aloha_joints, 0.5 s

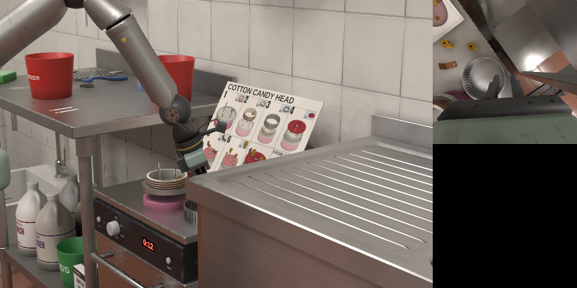R joints 41 47 3 102 7 9 -15, 522 -366 90, 32 -19 -93, -51 -86 0, 24. Torso joints 527. Base. Camera -477 -1713 661, 58 77 -26, 80 -60 -1
[0.708, 0.828, 0.050, 1.775, 0.122, 0.164, -0.265, 0.22, 0.527, 0.000, 0.000, 0.000]

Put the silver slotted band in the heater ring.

[0.710, 0.869, 0.055, 1.768, 0.121, 0.128, -0.267, 0.22, 0.527, 0.000, 0.000, 0.000]
